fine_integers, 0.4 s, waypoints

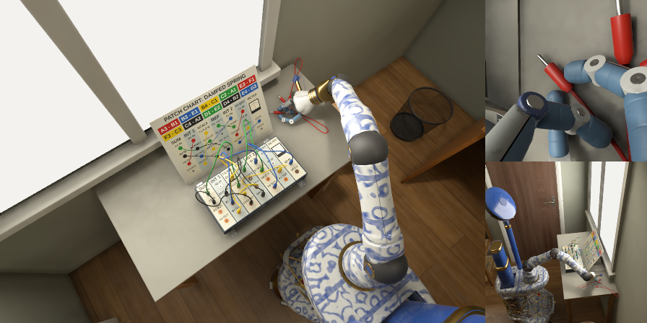R 666 -118 6, 40 55 -73, -42 -59 -69, 24, tips 0 28 102, 17 -3 140, -15 -2 139. Base. Camera 267 357 995, 30 -22 -93, -58 -82 1
66618,-11843,602,-22910,7402,-2989,2397,0,2810,10205,1688,-267,13972,-1457,-238,13917,0,0,0

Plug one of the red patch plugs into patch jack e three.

66596,-11851,322,-22927,7425,-2962,4965,0,2847,10184,3412,1296,14614,-3081,1399,14545,-8,-8,-5
